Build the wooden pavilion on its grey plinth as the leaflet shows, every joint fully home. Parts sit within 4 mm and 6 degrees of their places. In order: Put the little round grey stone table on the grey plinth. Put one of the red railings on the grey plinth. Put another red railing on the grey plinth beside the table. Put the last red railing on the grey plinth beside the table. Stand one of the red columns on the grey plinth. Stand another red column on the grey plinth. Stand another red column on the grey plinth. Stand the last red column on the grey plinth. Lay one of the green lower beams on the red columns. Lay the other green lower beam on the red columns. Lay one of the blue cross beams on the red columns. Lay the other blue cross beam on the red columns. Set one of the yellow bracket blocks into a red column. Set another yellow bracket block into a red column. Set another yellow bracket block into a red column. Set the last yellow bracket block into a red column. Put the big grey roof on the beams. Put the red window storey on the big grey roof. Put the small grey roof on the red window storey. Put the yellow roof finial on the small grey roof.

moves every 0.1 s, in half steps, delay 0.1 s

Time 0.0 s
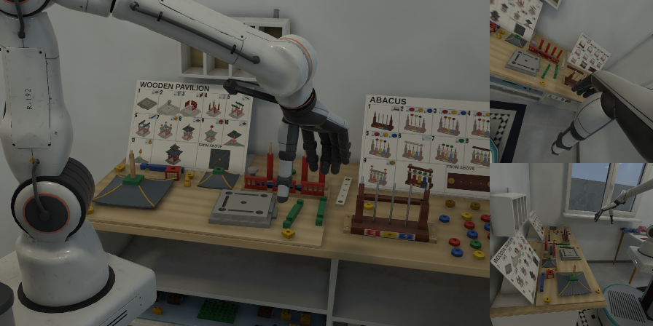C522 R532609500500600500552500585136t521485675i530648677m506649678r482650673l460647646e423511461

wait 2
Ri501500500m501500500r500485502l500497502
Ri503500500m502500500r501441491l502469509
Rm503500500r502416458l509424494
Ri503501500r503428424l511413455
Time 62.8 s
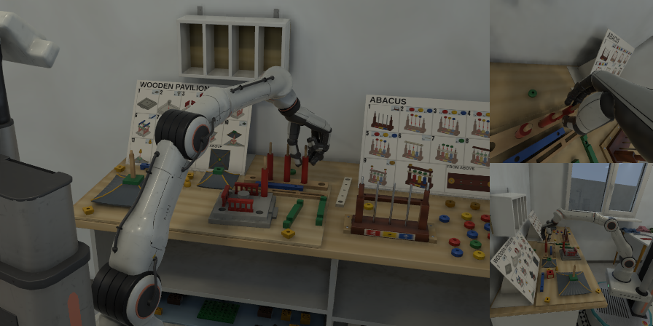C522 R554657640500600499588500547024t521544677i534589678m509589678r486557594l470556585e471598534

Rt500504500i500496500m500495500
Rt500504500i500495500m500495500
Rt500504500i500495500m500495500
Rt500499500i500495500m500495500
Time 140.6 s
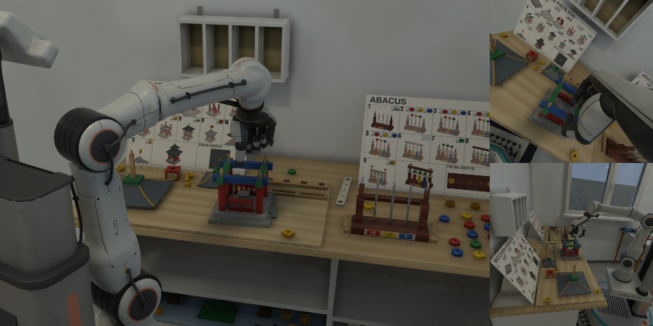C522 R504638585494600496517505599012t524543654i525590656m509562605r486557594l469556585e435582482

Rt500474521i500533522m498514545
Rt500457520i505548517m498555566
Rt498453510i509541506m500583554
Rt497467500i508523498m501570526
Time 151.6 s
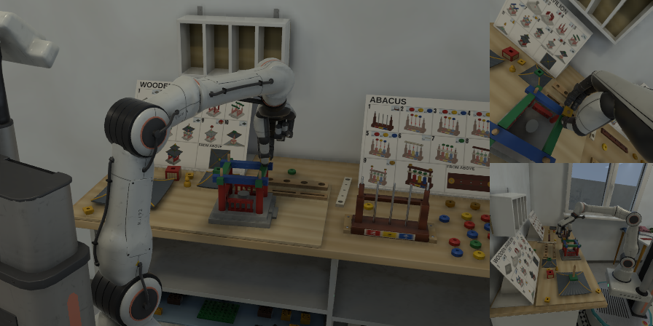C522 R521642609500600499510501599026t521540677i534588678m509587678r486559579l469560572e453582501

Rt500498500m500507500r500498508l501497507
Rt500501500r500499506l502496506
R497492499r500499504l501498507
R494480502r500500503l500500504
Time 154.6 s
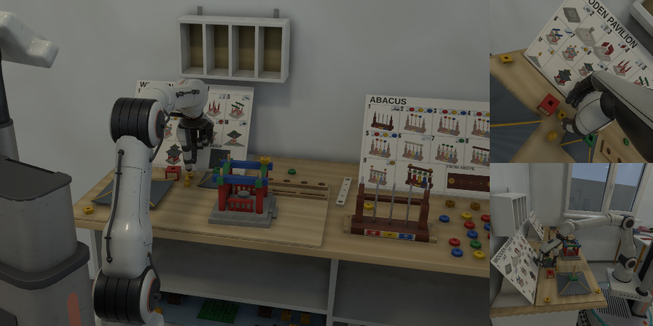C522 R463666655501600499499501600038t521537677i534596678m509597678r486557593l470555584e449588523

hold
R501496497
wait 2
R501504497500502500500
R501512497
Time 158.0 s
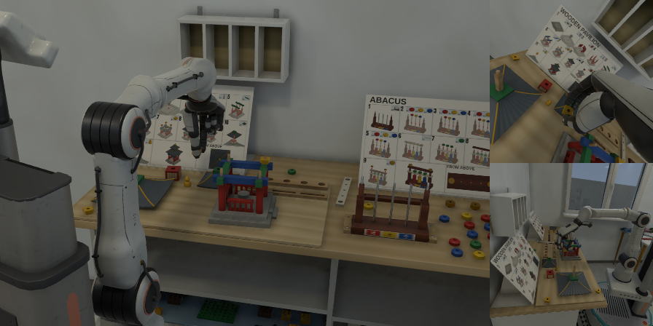C522 R473642623500600502507498600021t521546677i534588678m509588678r486560579l469559572e443581491

R560472415496504500500
R566476421497506499500
R571476425497506499500
R577480428497506499500
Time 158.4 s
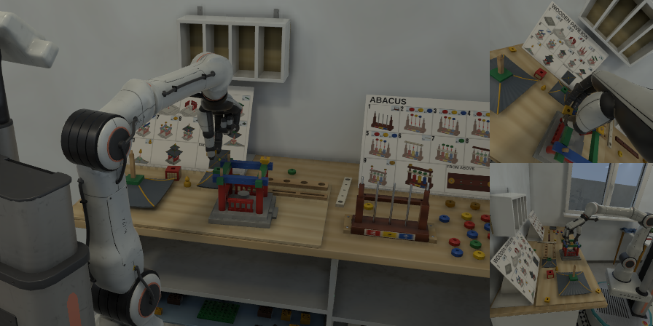C522 R483637607500600502510498599021t521546677i534588678m509588678r486560579l469559572e438582480

R582482432497506499500
R582486439
R584490445497504499500
R576500455497504499500
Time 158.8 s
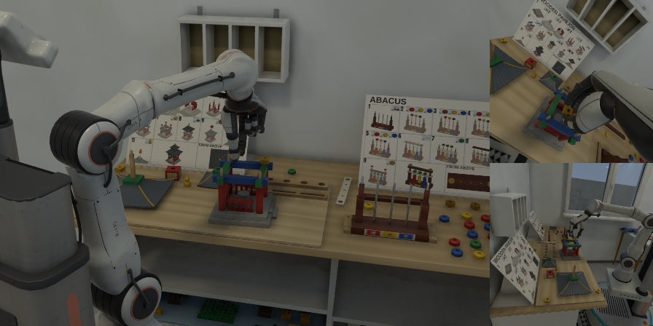C522 R502632591500600502514498599021t521546677i534588678m509588678r486560579l469559572e434582480

R563506465497504499500
R543516478
R526518488497502499500
hold
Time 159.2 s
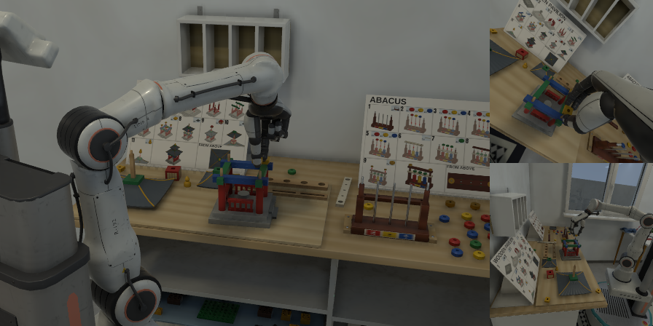C522 R515633583500600502517498599021t521546677i534588678m509588678r486560579l469559572e436581484

R502504499
hold
hold
hold
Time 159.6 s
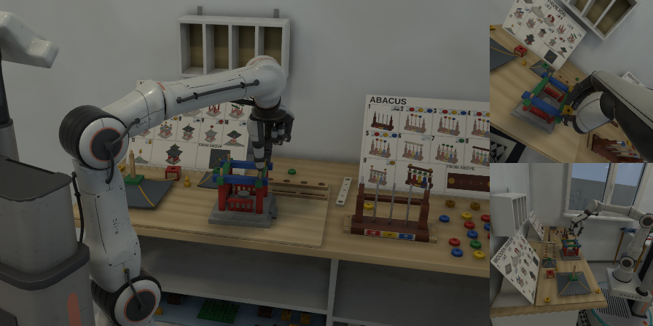C522 R516634582500600501517499598021t521546677i534588678m509588678r486560579l469559572e436581484

hold
hold
R498500501
hold
R500500500
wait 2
R499504498
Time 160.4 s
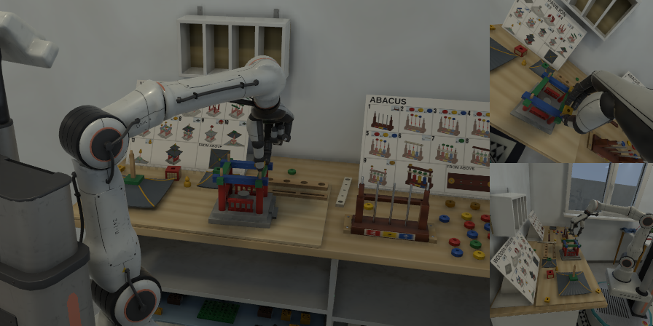C522 R516635583500600501517499598021t521546677i534588678m509588678r486560579l469559572e436581484

R499510498
R500510500
R502506499t501512497i499493498r499501500
R502504499
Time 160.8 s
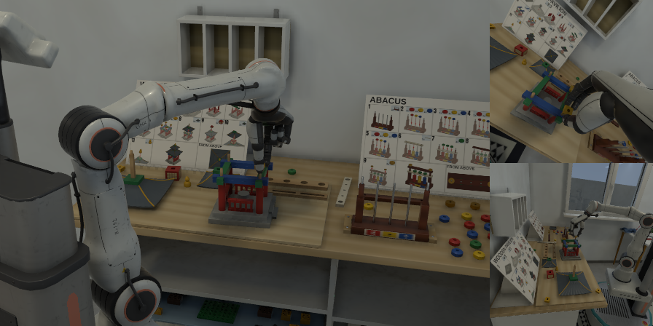C522 R516636583500600501517499598021t521546677i534588678m509588678r486560579l469559572e436581484

R499506498
R499508498
R500506500
R500504500
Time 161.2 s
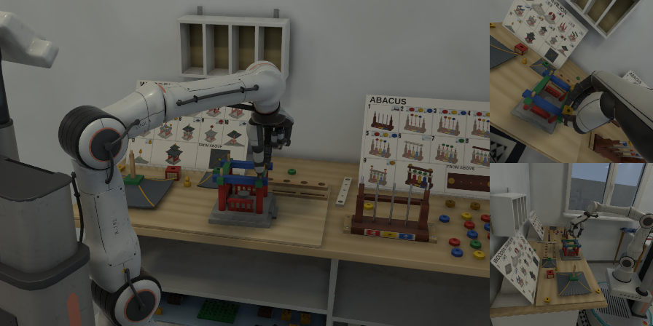C522 R516638583500600501517499598021t521546677i533588678m509588678r485561580l469559572e436581484

hold
hold
hold
R500502500
R500506500
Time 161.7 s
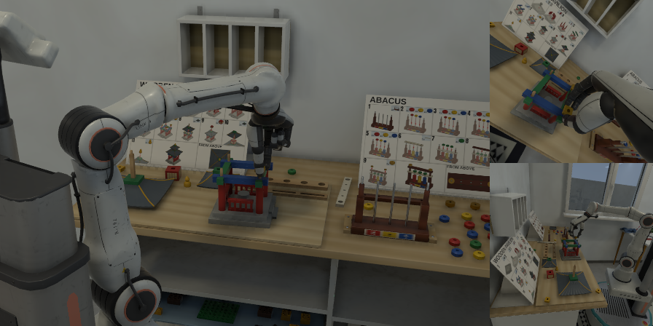C522 R516638583500600501517499598021t521546677i533588678m509588678r485561580l469559572e436581484

R500512500
R500514500
R500512500
R501506497t501510498i499495499m500495498
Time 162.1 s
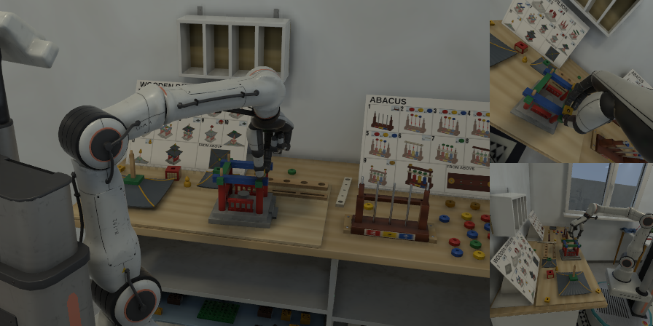C522 R516641583500600501517499598021t521546677i533588678m509588678r485561580l469559572e436581484

R501504497t500503499i500498499m500498499
Rt500499500i500501500m500501500
R500502500t500499500i500502500m500502500
Rt500499500i500503500m500502500
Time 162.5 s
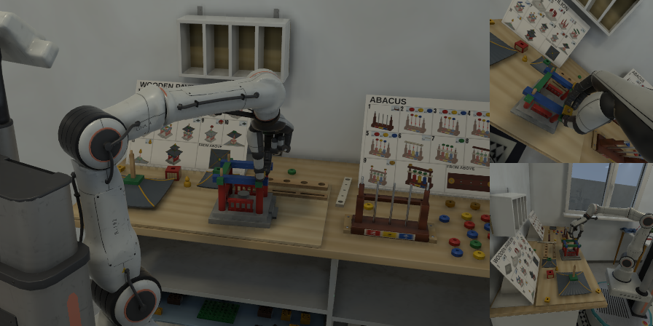C522 R516642583500600501517499598023t521544677i534588678m509589678r485561580l469559572e436581484

Rt500498500i500503500m500502500
Rt500494500i500505500m500505500r500499502l500499502
Rt500494500i500505500m500505500r500500505
Rr500498505l500499506
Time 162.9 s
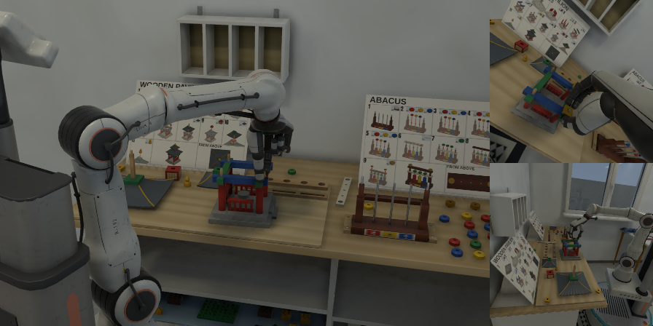C522 R516642583500600501517499598032t521540677i534593678m509593678r485560581l469559573e436581484

Rr500498509l502496506
R499494498r500498508l501498508
R494482502500502500500r500499506
R485468507500504500500r500500503l500501504
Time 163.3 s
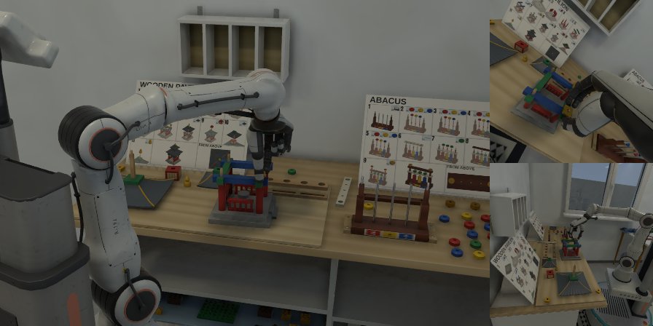C522 R516642583500600501518499598037t521537677i534596678m509596678r486558590l469555581e436581484

R464462518500508500500r500499502
R441462530500512500500r500499502l501500502
R417474538500516500500
R405488541500520500500
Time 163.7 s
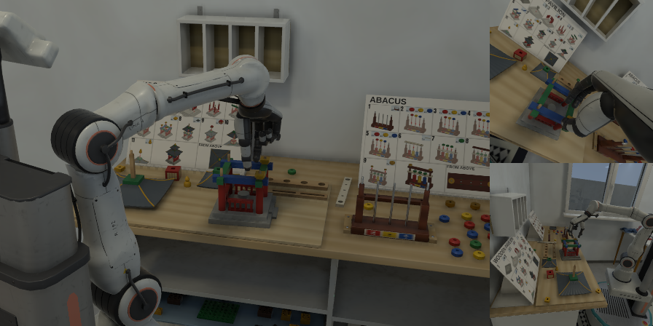C522 R507634588500600500525500597037t521537677i534596678m509596678r486557593l469556584e434582481

R402498540502522499500
R399504538502522499500
R400508532501520502500
R398512529501520502500
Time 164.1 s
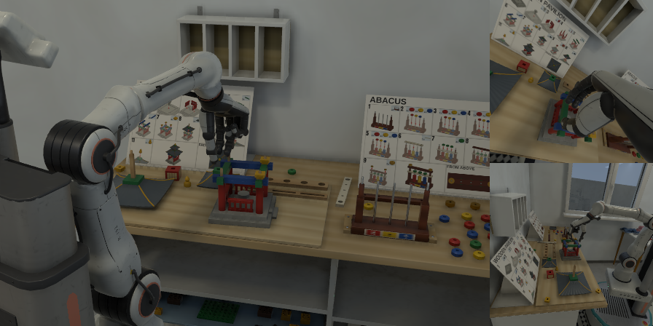C522 R485634596502600500540499591037t521537677i534596678m509596678r486557594l470556584e434583472

R396514526501522502500
R392516521501522502500
R395514517499522503500
R397514513499522503500
